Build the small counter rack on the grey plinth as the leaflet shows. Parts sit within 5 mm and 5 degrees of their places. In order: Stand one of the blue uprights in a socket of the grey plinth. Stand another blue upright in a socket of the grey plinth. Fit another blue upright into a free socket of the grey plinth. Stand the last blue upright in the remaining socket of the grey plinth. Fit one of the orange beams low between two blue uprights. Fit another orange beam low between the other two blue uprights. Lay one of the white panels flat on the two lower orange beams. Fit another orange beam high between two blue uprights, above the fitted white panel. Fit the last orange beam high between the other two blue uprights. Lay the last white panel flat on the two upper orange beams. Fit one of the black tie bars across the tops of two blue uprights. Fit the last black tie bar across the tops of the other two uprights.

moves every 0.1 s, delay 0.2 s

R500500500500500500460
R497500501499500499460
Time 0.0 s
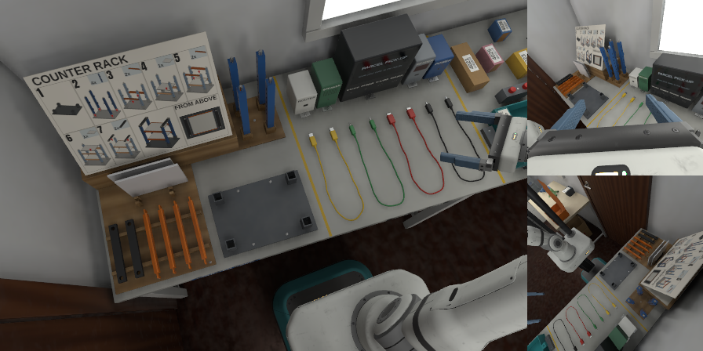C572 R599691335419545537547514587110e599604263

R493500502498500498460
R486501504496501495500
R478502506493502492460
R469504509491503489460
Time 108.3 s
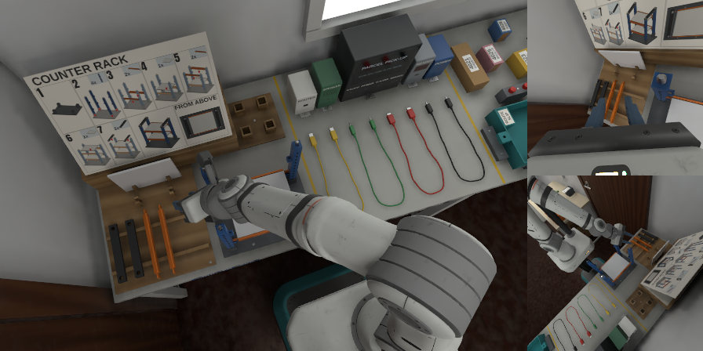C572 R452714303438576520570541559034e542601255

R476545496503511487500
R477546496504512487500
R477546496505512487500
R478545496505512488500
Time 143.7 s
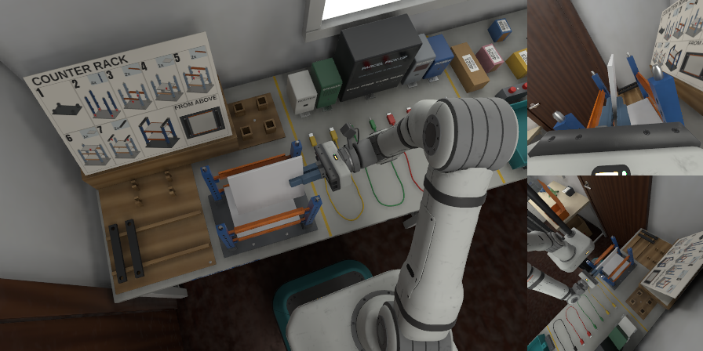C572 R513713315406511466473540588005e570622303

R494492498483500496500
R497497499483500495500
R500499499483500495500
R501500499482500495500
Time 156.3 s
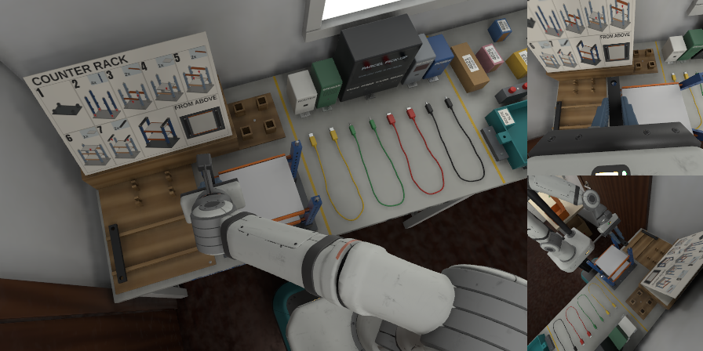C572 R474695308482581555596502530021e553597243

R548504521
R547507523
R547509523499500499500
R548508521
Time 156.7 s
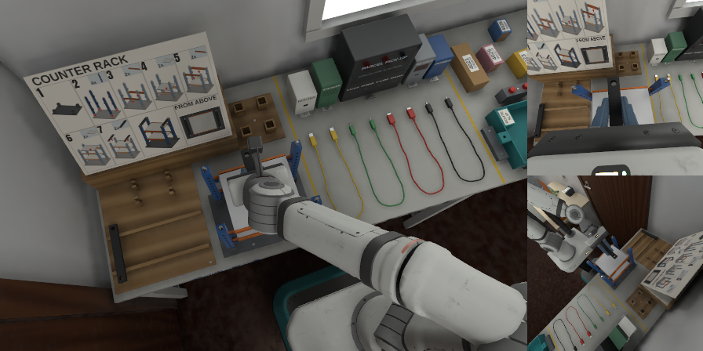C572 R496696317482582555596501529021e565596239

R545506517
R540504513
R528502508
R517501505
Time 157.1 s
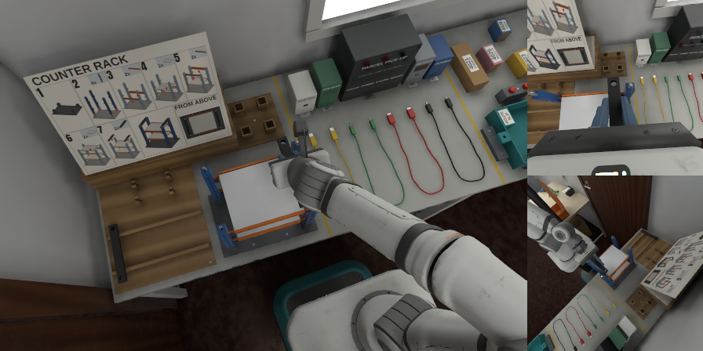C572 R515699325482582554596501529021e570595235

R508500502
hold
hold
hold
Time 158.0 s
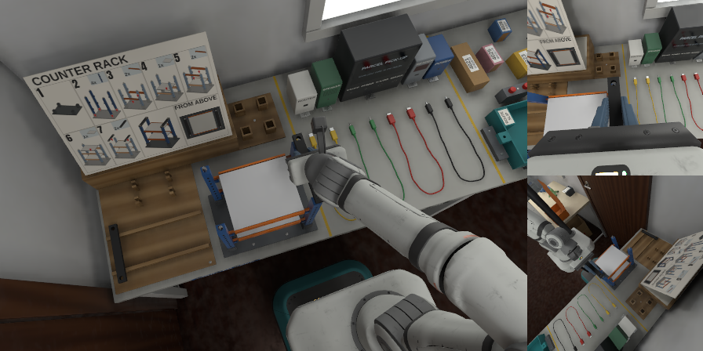C572 R521700327483582555596500529021e571595234

R500505500
R500506500
R500506500
R500506499
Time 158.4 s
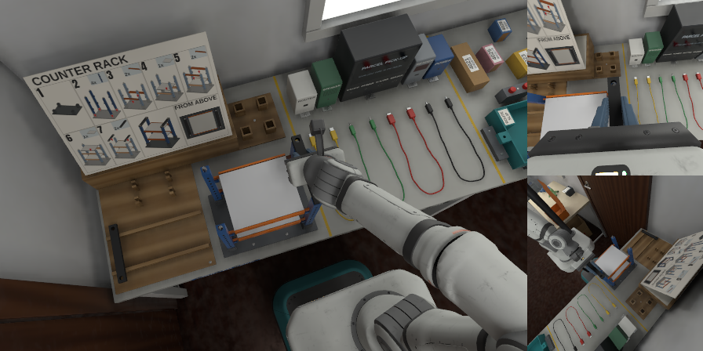C572 R521703327483582555596500529021e570595236

R500505499
R500505500
R500504500
R500502500
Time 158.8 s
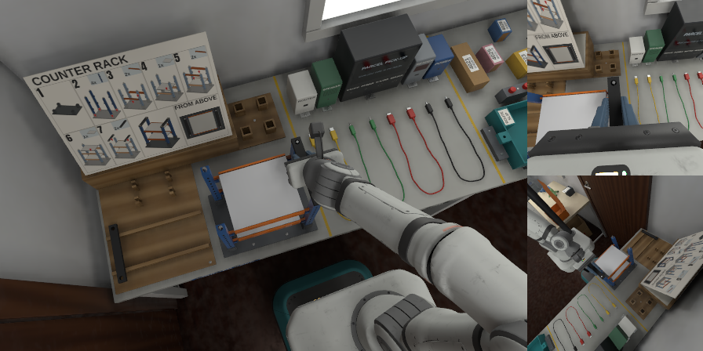C572 R521705327483582555596500529021e569595237

hold
hold
R500501500499500500517
hold
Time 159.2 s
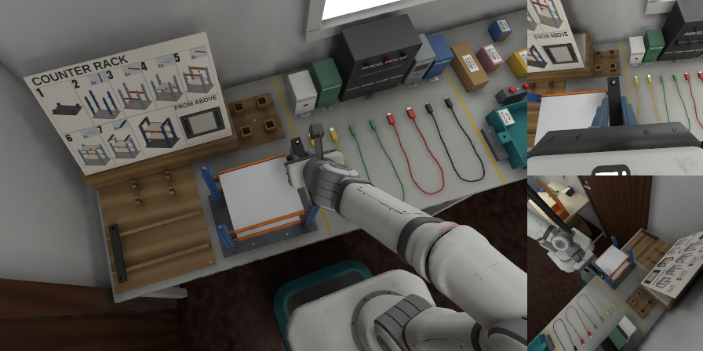C572 R521706327483581556596500529021e568595238

hold
hold
hold
hold
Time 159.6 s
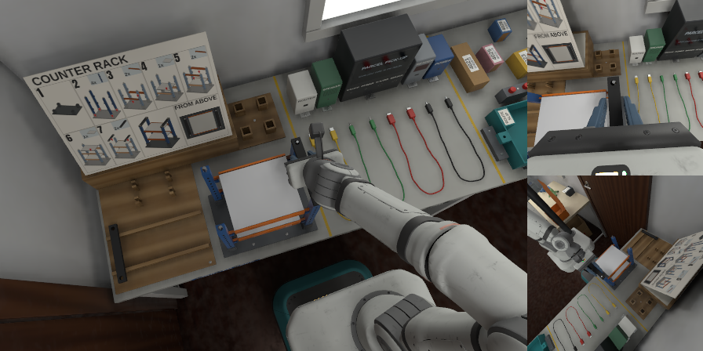C572 R521706327483582555596501529035e568595238

hold
hold
R500497500
R501493499501501500500
R501486497
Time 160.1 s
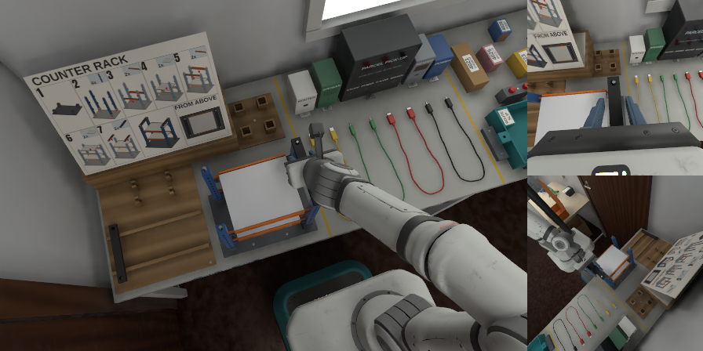C572 R521706327483582555596501529038e568595238

R499480495
R491480491
R482484489499499500500
R469491488
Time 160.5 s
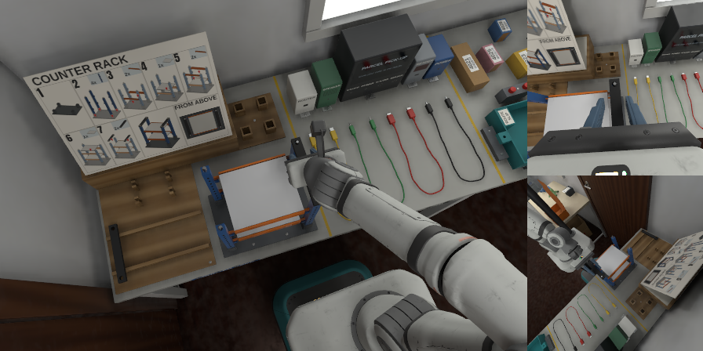C572 R521700326483581556596501528038e571595234

R460497488
R453502487501500500500
R451503487
R450504487502500501500
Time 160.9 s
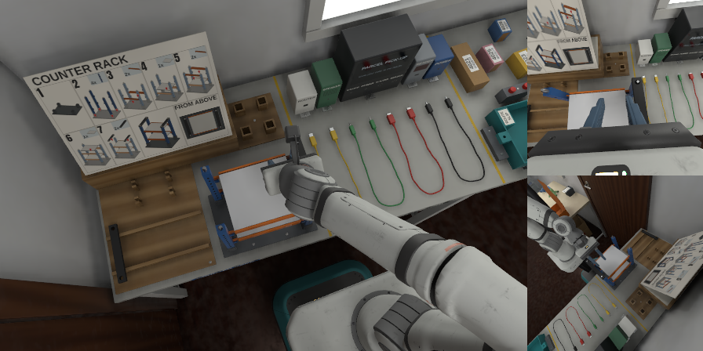C572 R507696320483582555596500529038e571595234

R450505486503500502540
R450506485503500502540
R452507484503500502540
R453510483503499501535
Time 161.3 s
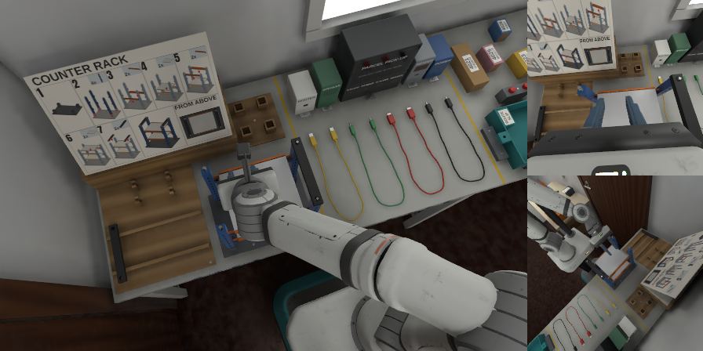C572 R485698314482579558596501528042e561596241

R454513482503499501500
R456517482503500502500
R458522482504500502500
R460526483504500501500
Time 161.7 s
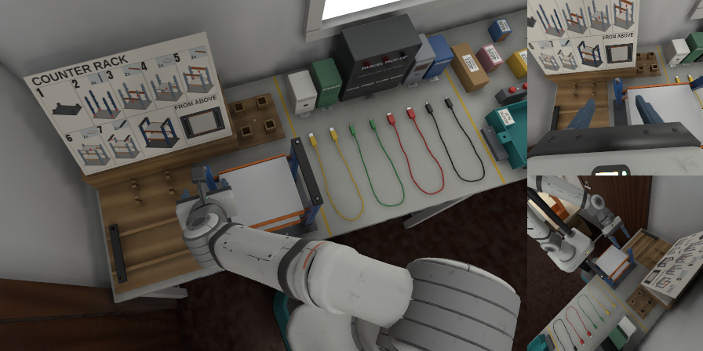C572 R465703306481576562596501529078e546599245

R461530483503500501500
R464532484503500502500
R465533485503499502500
R465533485503499501500
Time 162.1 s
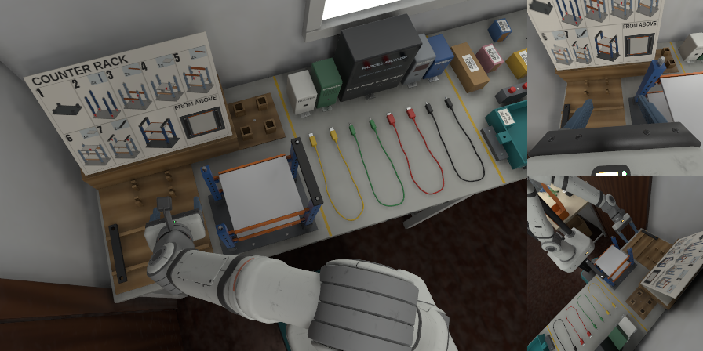C572 R448715299480573566596501528081e527606246

R465534484503500501500
R465534484503500502500
R465533484504499502500
R465533485504499501500
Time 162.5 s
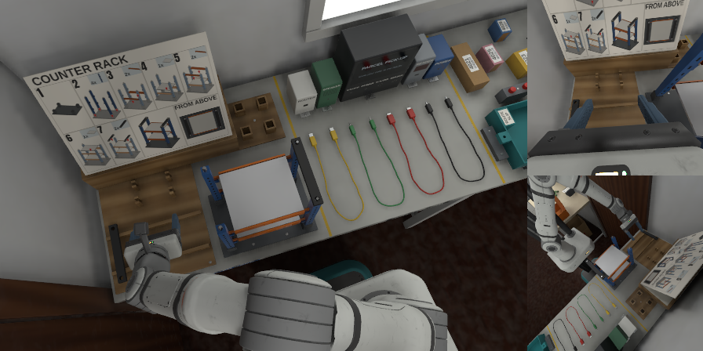C572 R433729292479569569596501528081e508617244

R464534484503500501500
R465534485503500502500
R466533485503499502500
R469529486503499501500
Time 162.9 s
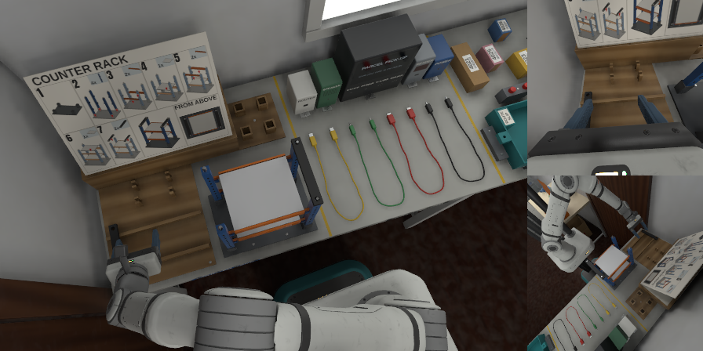C572 R418744285478565573596501528081e492633241

R474525488502500501500
R482518491502500501500
R490510495
R496504498
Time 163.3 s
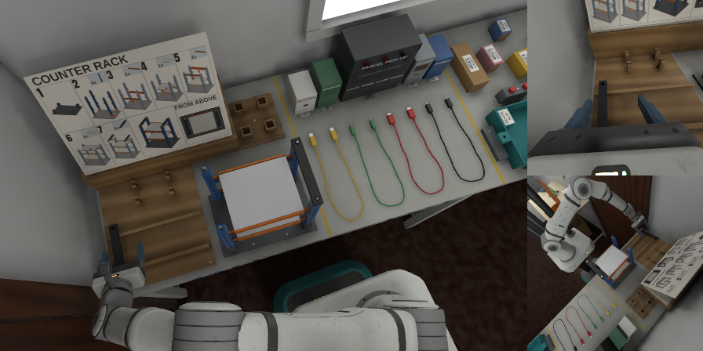C572 R405756280477562575596502528081e482649237

hold
R500500500
hold
R500500500
R500504502
R499510503
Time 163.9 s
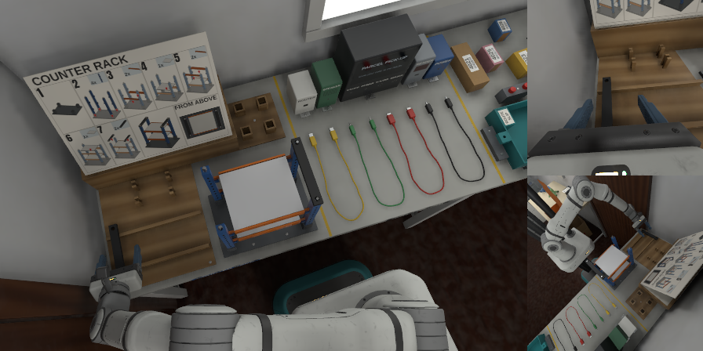C572 R404757279476561575596502529081e480653235

R498518506
R498524508
R498521507
R499514504
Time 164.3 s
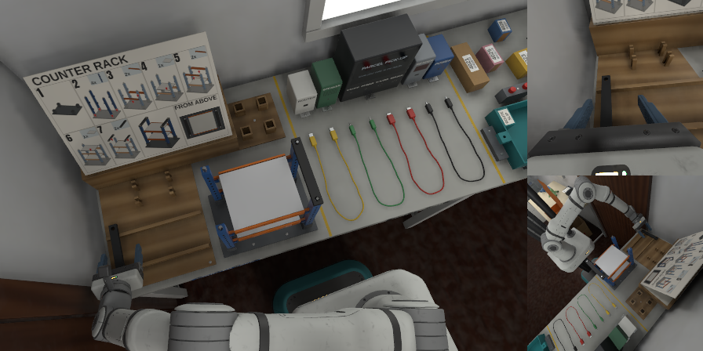C572 R403762280476561575596502529081e478656236

R499506502
hold
hold
R501499500499499500460
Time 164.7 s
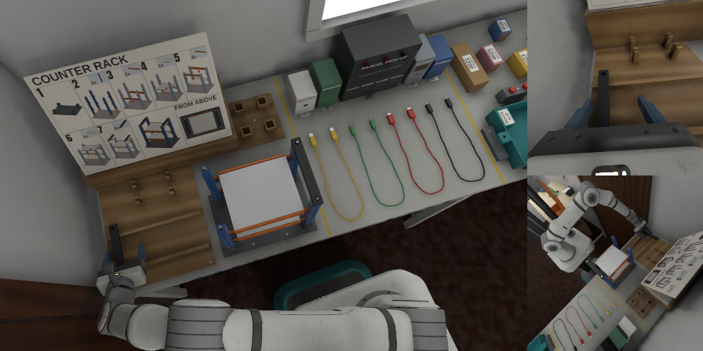C572 R403768282476561575596502529081e476662238

R500500499499499500460
R500500500500500500460
R500500500500500500460
R500499500500500500460
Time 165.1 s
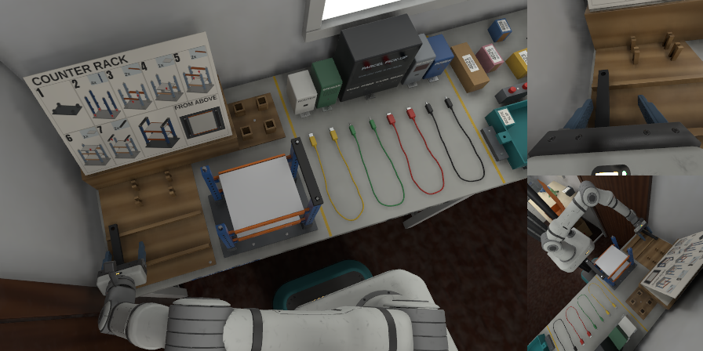C572 R403768282476562575596502529078e476661238

R500499500500500500460
R500500500500500500460
R500500500500500500460
R500500500500500500467
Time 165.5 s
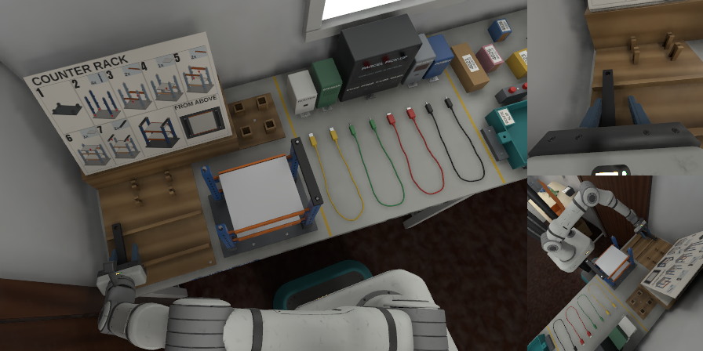C572 R403768282476562575596502529042e476661238

hold
hold
hold
hold
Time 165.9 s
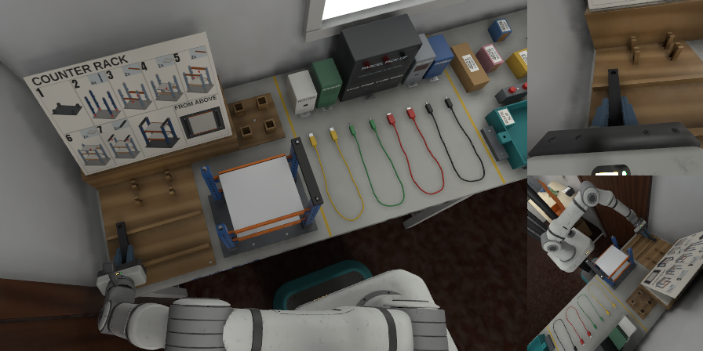C572 R402768282476562575596502529021e476661238

hold
R502496500
R504492501
R508484503
R512477504
R517469505
R523465507
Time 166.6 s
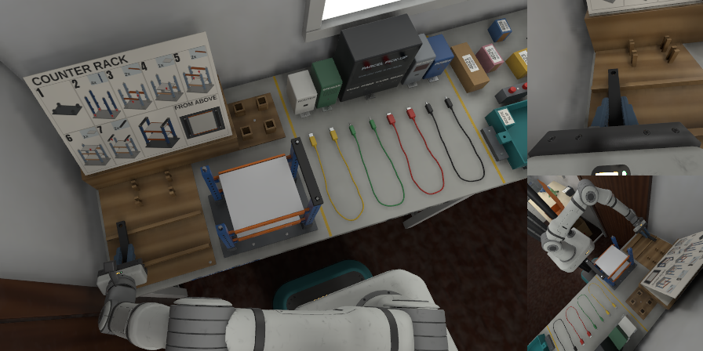C572 R404765283476562575596502530021e478658238

R528463509
R531463509
R533463509
R533463510
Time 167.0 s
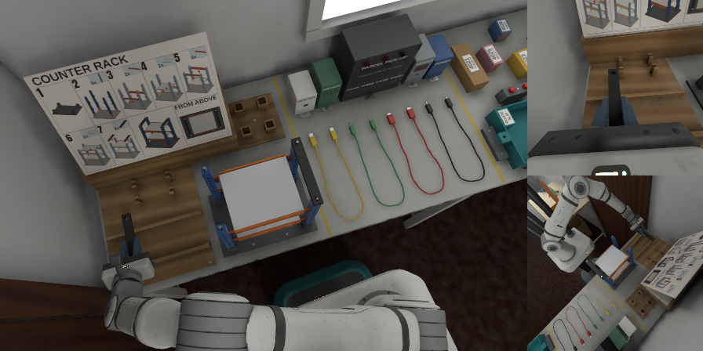C572 R413751286475562575595502530021e486642240

R534463510
R534463510
R534463510
R534463510
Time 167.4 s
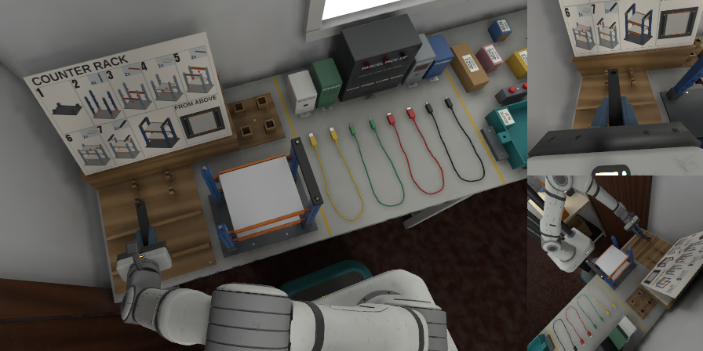C572 R428735290475562575595502530021e499626242

R533464510
R533463510
R533463510501501499500
R534463509
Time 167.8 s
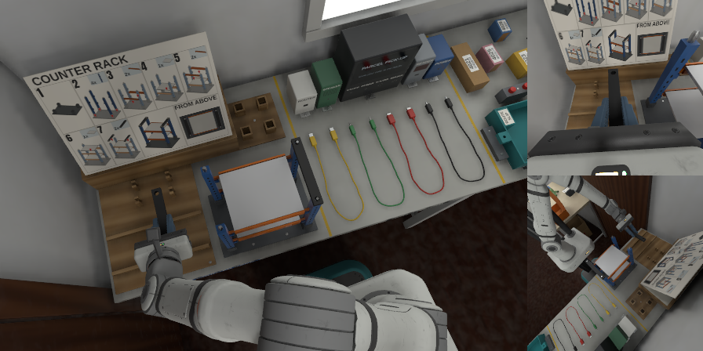C572 R442719294475562575595502530021e515612243

R535467510
R536472511
R534481512
R529489510
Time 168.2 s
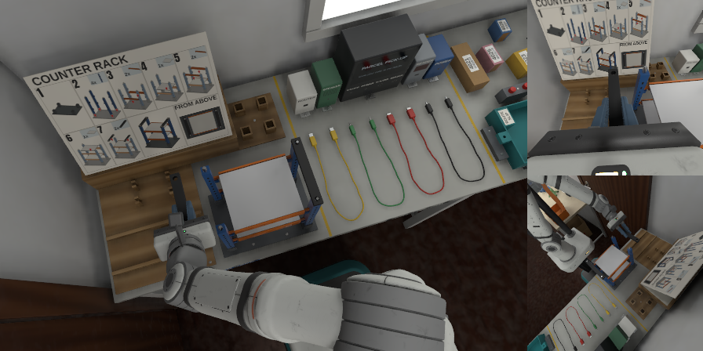C572 R457704299476561575596501529021e534602242

R521496508
R514500505
R506501502
hold
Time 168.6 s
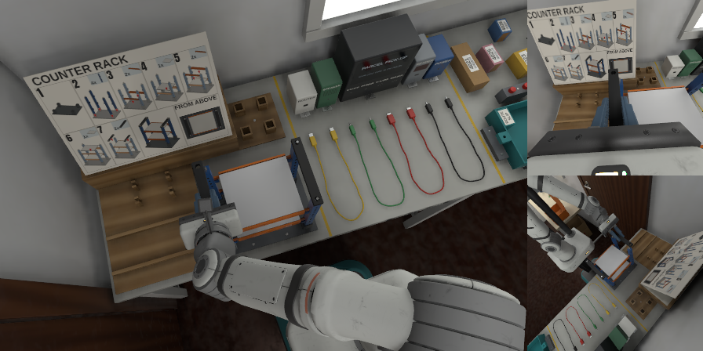C572 R469699303476561575596501529021e547598241

R500500501
hold
R500500500
R500502499
